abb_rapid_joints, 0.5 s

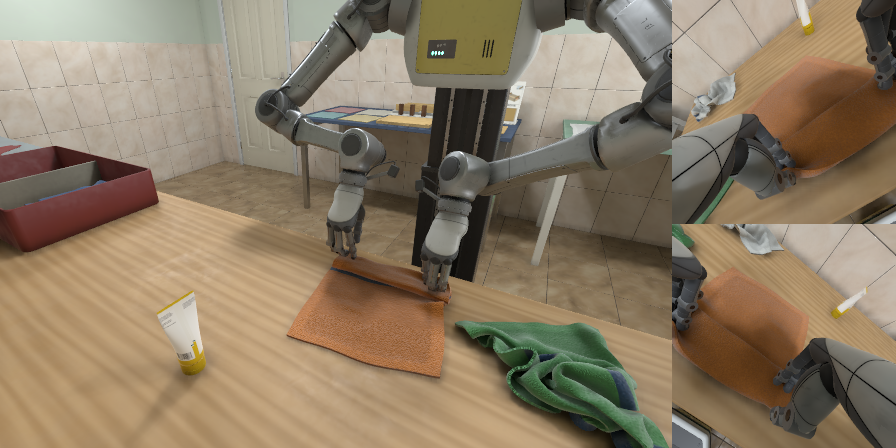R joints 27 43 -78 121 11 -81 86, 417 -129 55, -25 -1 -97, 97 1 -25, 29, tips 14 25 133, 28 71 139, 7 70 137, -12 73 134. L joints 59 33 -118 116 13 -75 128, 416 67 32, -18 0 -98, -98 -2 18, 8, tips 17 -39 134, 25 -60 137, 6 -67 135, -12 -69 134. Torso joints 873. Base. Camera 1045 192 473, -77 -45 -45, -50 86 -1
T_ROB_R: MoveAbsJ [26.8,42.5,-77.9,121.4,11.0,-81.3,86.0], vmax, fine, tool0;
T_ROB_R: g_MoveTo 29.2;
T_ROB_R: Set_thumb [14.5,25.0,132.8];
T_ROB_R: Set_index [27.9,71.2,139.3];
T_ROB_R: Set_middle [6.9,69.6,137.4];
T_ROB_R: Set_ring [-11.9,72.7,133.9];
T_ROB_L: MoveAbsJ [59.0,33.3,-118.0,116.3,13.0,-74.6,127.7], vmax, fine, tool0;
T_ROB_L: g_MoveTo 8.2;
T_ROB_L: Set_thumb [16.6,-39.1,134.3];
T_ROB_L: Set_index [25.1,-59.6,137.2];
T_ROB_L: Set_middle [6.1,-67.3,135.3];
T_ROB_L: Set_ring [-11.6,-69.2,133.7];
Set_torso [873.3];
Set_base [0.0,0.0,0.0];

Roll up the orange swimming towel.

T_ROB_R: MoveAbsJ [25.6,42.8,-78.5,122.1,5.2,-81.4,87.2], vmax, fine, tool0;
T_ROB_R: g_MoveTo 77.5;
T_ROB_R: Set_thumb [10.7,3.6,132.8];
T_ROB_R: Set_index [26.1,98.7,136.8];
T_ROB_R: Set_middle [6.7,95.8,135.6];
T_ROB_R: Set_ring [-11.4,96.9,131.6];
T_ROB_L: MoveAbsJ [59.2,33.5,-117.9,116.5,13.2,-74.7,127.6], vmax, fine, tool0;
T_ROB_L: g_MoveTo 87.0;
T_ROB_L: Set_thumb [10.8,-4.9,134.1];
T_ROB_L: Set_index [22.4,-107.7,130.2];
T_ROB_L: Set_middle [6.5,-108.0,133.0];
T_ROB_L: Set_ring [-11.4,-105.0,128.6];
